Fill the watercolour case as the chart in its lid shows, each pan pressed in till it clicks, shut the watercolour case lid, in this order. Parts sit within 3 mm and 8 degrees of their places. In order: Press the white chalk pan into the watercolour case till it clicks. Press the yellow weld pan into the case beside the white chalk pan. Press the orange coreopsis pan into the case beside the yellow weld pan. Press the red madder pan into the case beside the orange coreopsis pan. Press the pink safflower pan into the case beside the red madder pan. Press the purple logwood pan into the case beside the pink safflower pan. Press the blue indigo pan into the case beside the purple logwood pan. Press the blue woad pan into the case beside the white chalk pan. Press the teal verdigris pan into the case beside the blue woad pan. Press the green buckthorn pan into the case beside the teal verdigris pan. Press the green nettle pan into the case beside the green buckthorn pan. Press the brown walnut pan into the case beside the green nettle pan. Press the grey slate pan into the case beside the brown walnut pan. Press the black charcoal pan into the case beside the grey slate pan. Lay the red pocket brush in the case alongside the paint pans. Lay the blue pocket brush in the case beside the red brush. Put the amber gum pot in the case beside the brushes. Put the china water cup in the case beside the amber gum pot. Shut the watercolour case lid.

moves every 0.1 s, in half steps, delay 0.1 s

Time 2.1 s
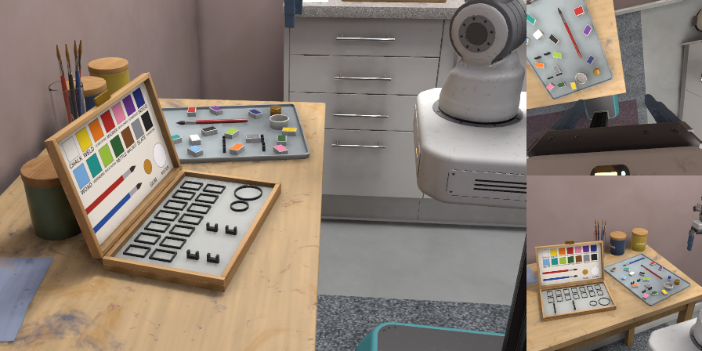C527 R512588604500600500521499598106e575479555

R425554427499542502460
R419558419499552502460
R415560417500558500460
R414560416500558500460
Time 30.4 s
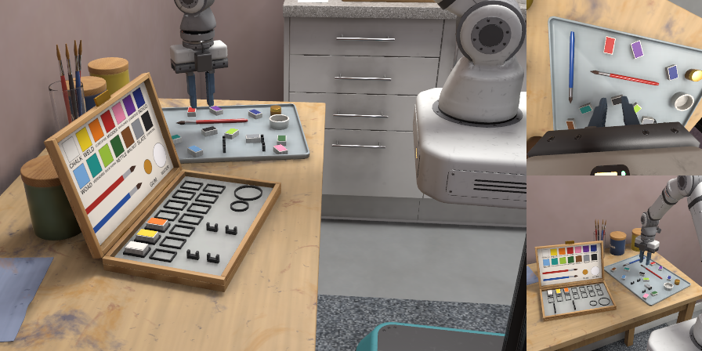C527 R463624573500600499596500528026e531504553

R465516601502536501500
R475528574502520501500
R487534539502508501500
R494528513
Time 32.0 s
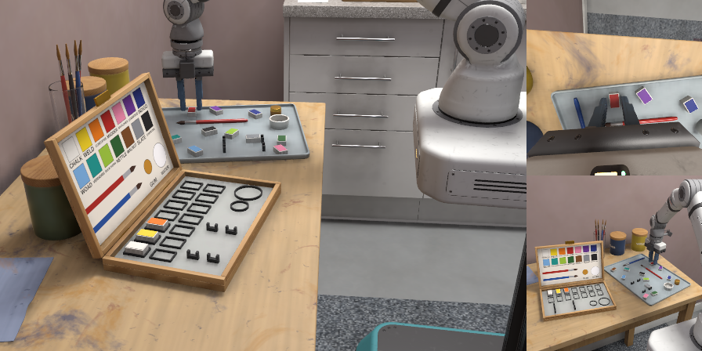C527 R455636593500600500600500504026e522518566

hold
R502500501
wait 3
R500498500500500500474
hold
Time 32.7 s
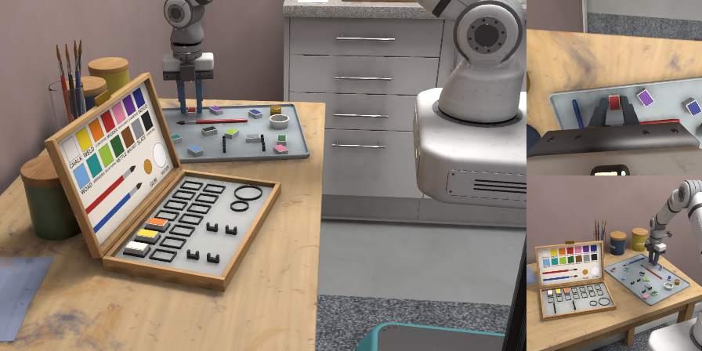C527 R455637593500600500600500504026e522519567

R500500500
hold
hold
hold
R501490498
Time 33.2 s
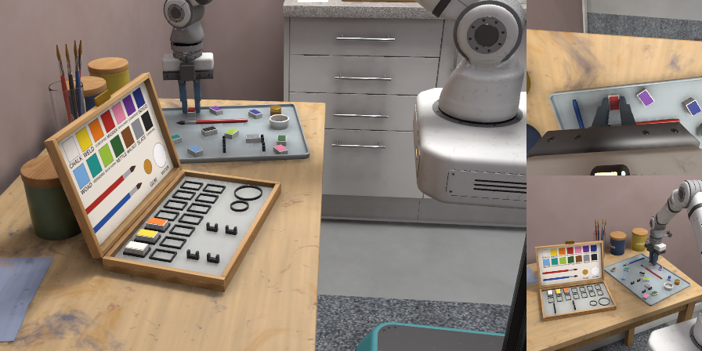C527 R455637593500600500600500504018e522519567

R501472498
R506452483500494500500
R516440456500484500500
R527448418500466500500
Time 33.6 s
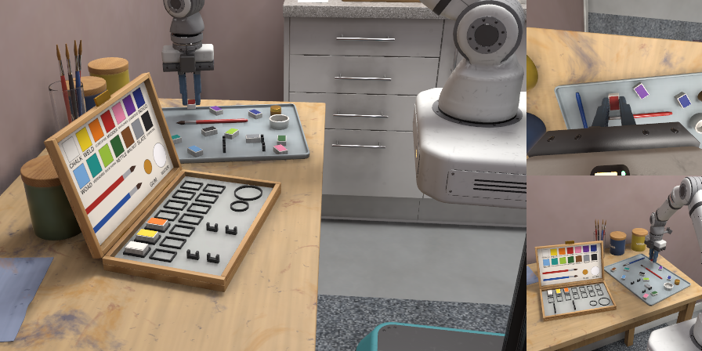C527 R456630590500600500600500507018e524516565

R536470388500446500500
R543488374498434499500
R545496370498432499500
R545498370498432499500
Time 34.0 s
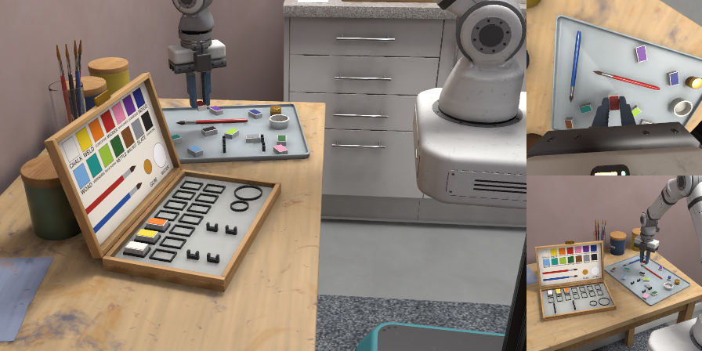C527 R464624567500600500589500546018e530504553

R545500370498430499500
R542500368498430499500
R536500367500432500500
R522500366500440500500
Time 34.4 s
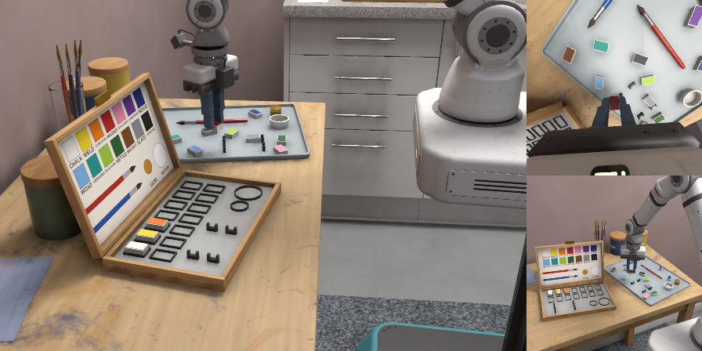C527 R473624539500600500555500584018e535497539

R509500364498456499500
R492500365498474499500
R472500367
R454500370
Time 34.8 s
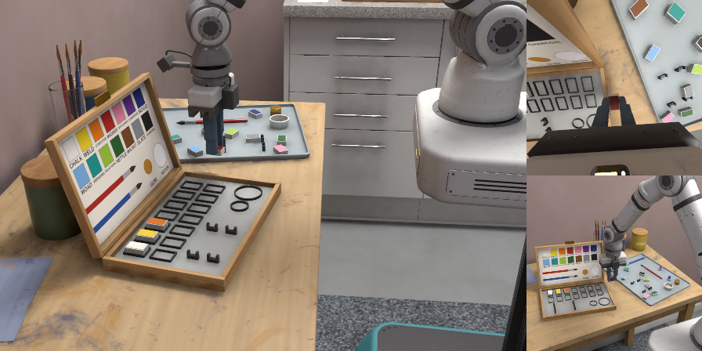C527 R474624510500600501529499596018e536497524

R441502376
R437506385
R442512396
R455520420
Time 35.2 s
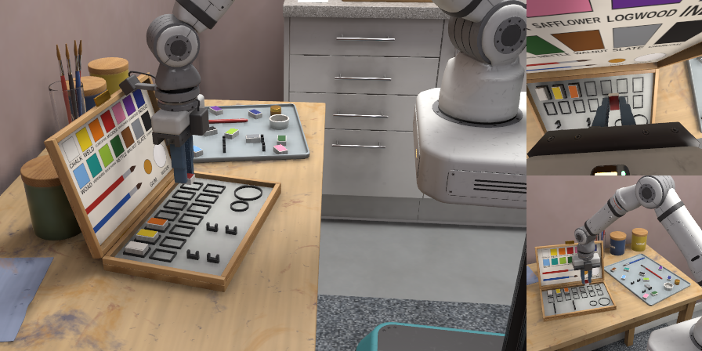C527 R462625484501600501529499596018e530506511

R474530455
R489528484
hold
R500502500
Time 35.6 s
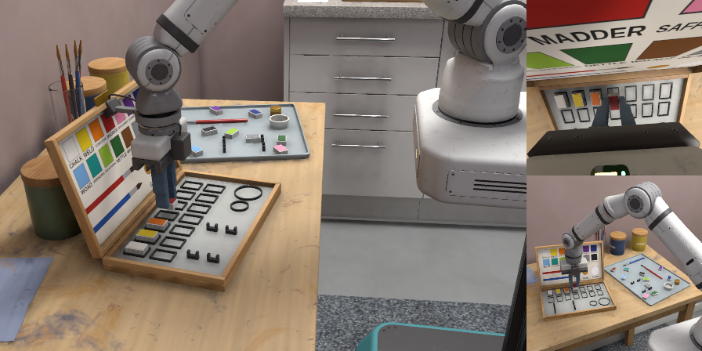C527 R458630475500600500529500596018e525514504

hold
hold
R497512501
R494522501
R496522500
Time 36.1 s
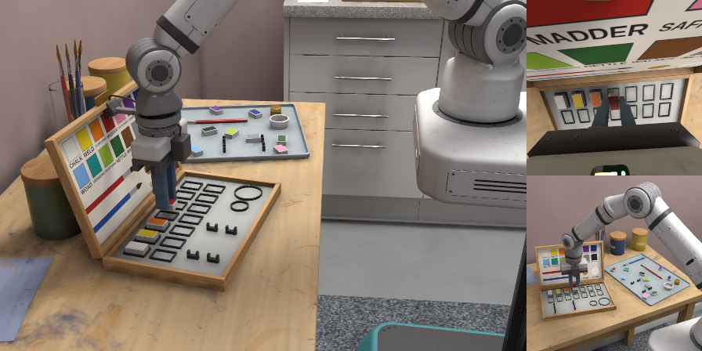C527 R457631475500600500529500596018e525515504

R498514499
R502518501
R502524501
R502532501
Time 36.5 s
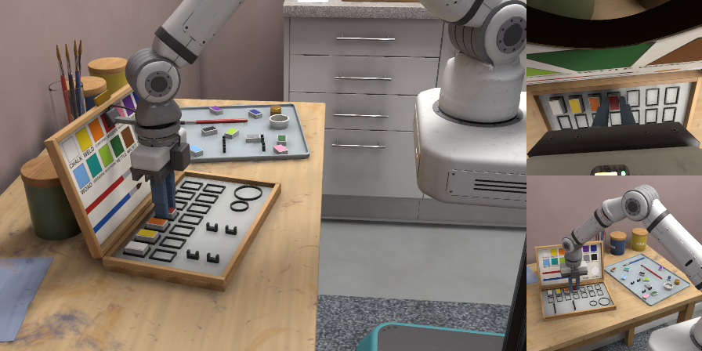C527 R457634475500600500529500596018e523517504

R502542501
R500542500
R500538500
R500522500
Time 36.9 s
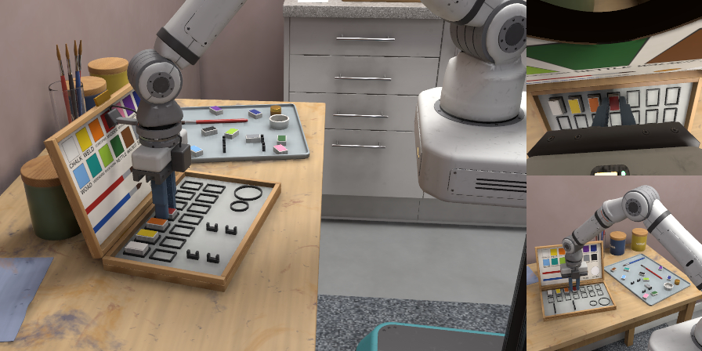C527 R457635475499600500529501596018e523518503

R500506500
R500502500
hold
hold
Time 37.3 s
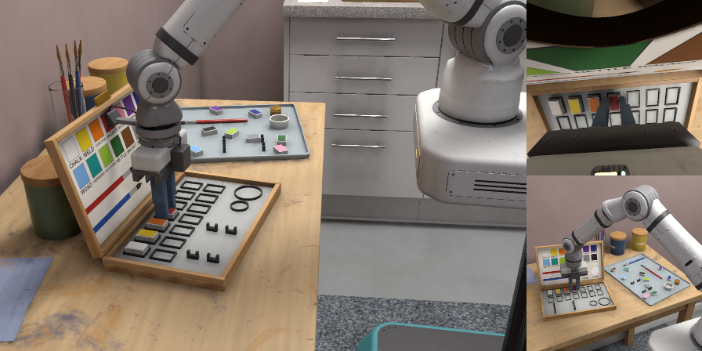C527 R457635475500600500529500596018e523517504

hold
R500502500501500498510
R500502500501500498508
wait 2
R500496500
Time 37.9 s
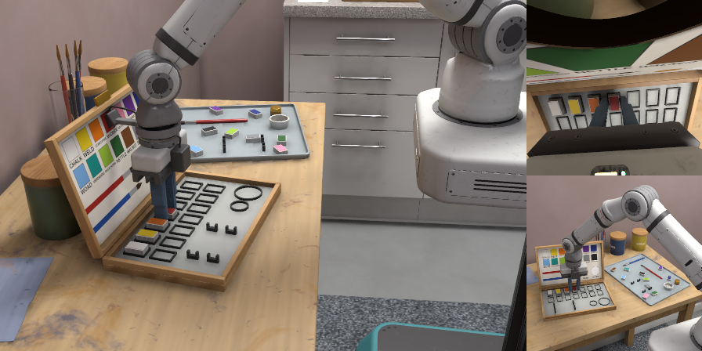C527 R457635475500600500529500596026e523518503

R502480501
R505464508
R521452530500506500500
R542452557500516500500
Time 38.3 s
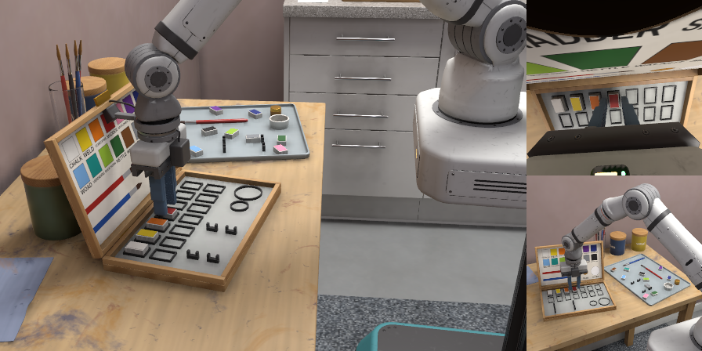C527 R457631476500600500529500596026e524515504

R563466584500530500500
R576484601500542500500
R583496608500546500500
R582498610500546500500
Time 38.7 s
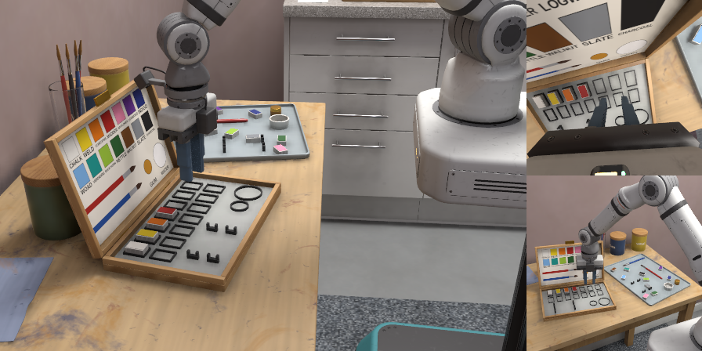C527 R469624492500600500548500588026e533502514

R582498610500546500500
R583500608501548498500
R583500608501548498500
R580502606501546498500
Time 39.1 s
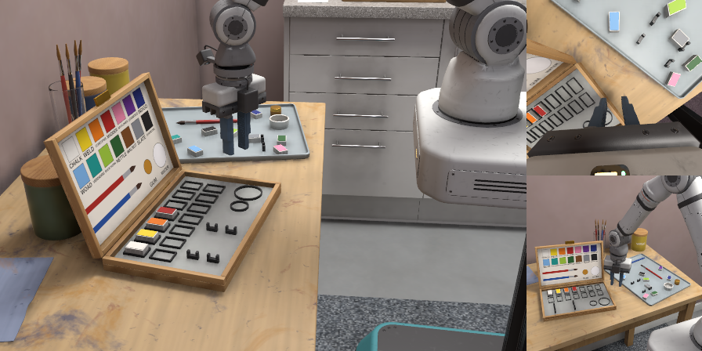C527 R487624516500600499575501566026e543492526

R572512597501536498500
R560522582501524498500
R538532552
R517536525
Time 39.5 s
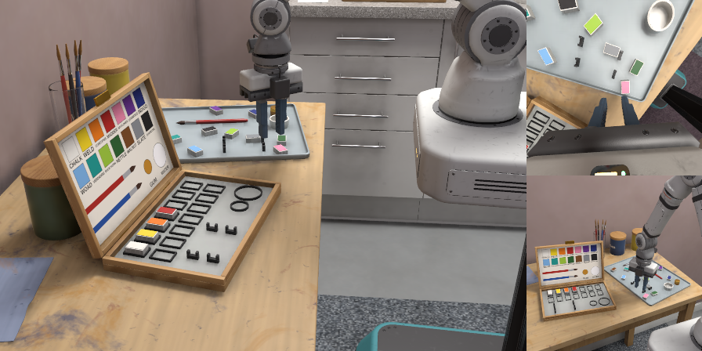C527 R502627536500600499590500544026e549488536

R505524508502500501500
R500508500
hold
hold
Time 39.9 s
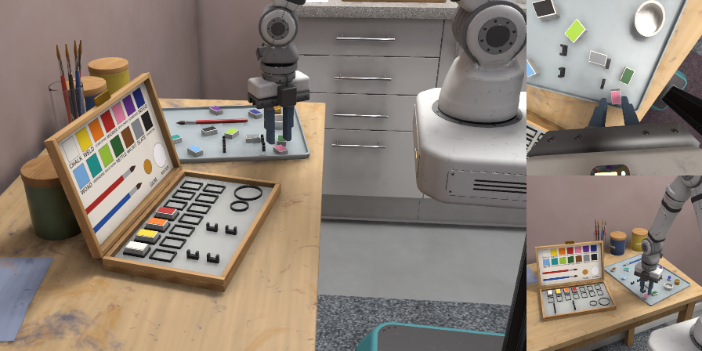C527 R504632540500600500591500542026e546490538

hold
hold
R502504501
R502508504
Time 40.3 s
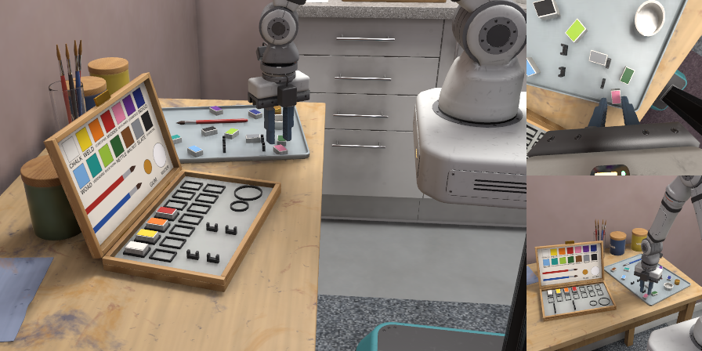C527 R504632540500600500591500542026e546490538

R502514504
R503518502
R502520501
R500520500
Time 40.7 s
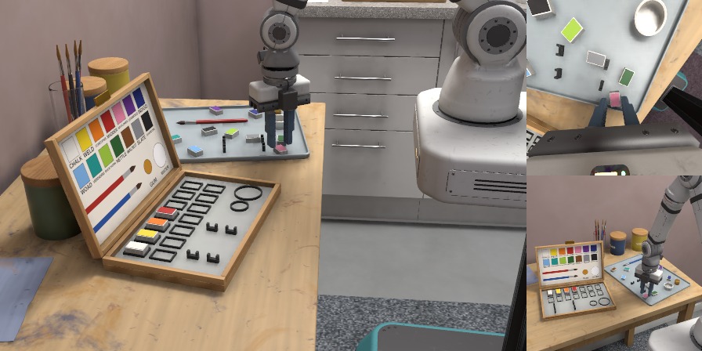C527 R505634540500600500591500542026e543491538

R500512500
hold
hold
R500500500500500500474
hold
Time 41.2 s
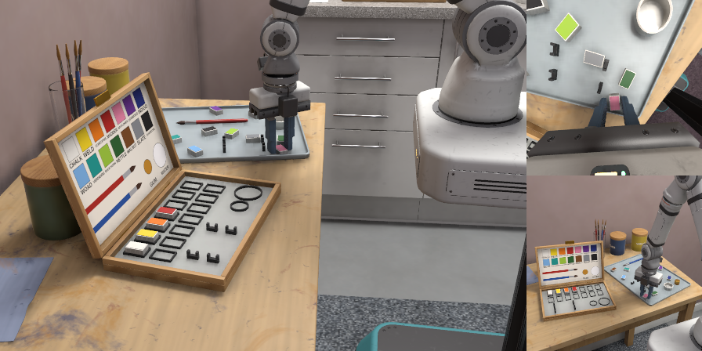C527 R505637540500600500591500542026e541493538

hold
hold
R500496500
R500482500
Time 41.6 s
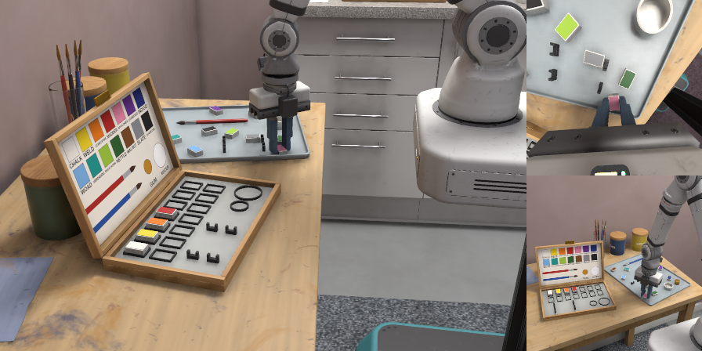C527 R505637540500600500591500542018e541493538

R498466496
R486450482500494500500
R468444461500484500500
R445456433501470498500
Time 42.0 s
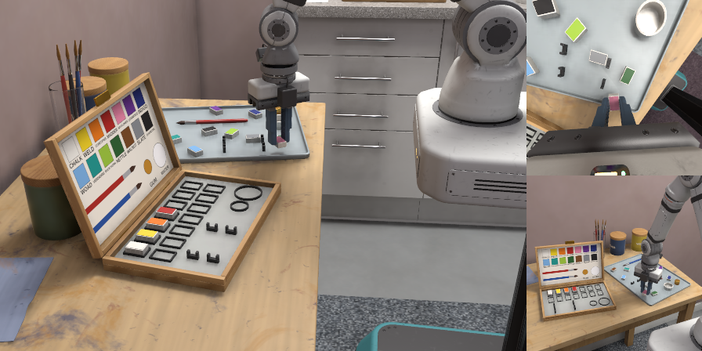C527 R503631539500600500590500544018e546489537

R429476413499460497500
R419492403498454499500
R419500400499452502500
R420500401499452502500
